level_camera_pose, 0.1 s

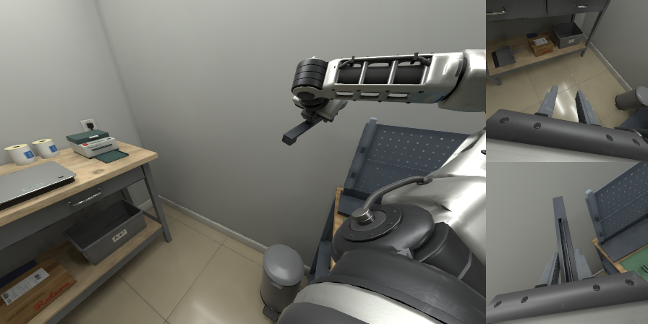R 242 108 511, 52 49 70, 68 26 -68, 27. L -525 396 -147, -29 67 69, 92 0 39, 35. Base. Head -48 28. Camera 520, 0 47 88, 100 0 0
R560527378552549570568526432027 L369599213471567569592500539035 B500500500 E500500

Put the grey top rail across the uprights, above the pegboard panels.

R560527378552549570568526432000 L369599214 B538498445
